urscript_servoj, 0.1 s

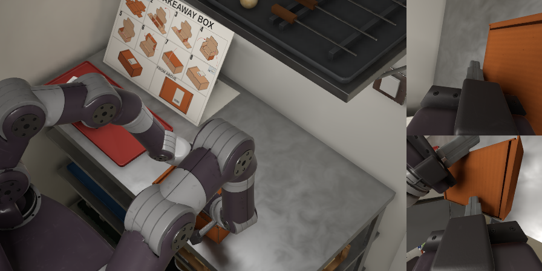R joints -4 43 22 110 -73 -41 67, 436 -22 85, 21 64 -74, 28 -76 -59, 0. L joints -12 28 71 56 -40 -27 -41, 561 19 66, 62 -43 -66, -75 -6 -66, 0. Torso joints 802. Base. Camera -165 -621 1311, 46 47 -75, 71 -71 0
servoj([-0.0722, 0.7585, 0.3761, 1.9133, -1.2812, -0.7120, 1.1759]) # right
rq_move(255) # right
servoj([-0.2033, 0.4819, 1.2454, 0.9850, -0.6946, -0.4767, -0.7098]) # left
rq_move(255) # left
set_torso([0.802])
set_base([0.000, 0.000, 0.0000])

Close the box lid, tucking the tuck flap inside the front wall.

servoj([-0.0731, 0.7712, 0.3799, 1.9030, -1.2751, -0.7109, 1.1690]) # right
servoj([-0.2033, 0.4844, 1.2431, 0.9840, -0.6963, -0.4757, -0.7078]) # left
rq_move(243) # left
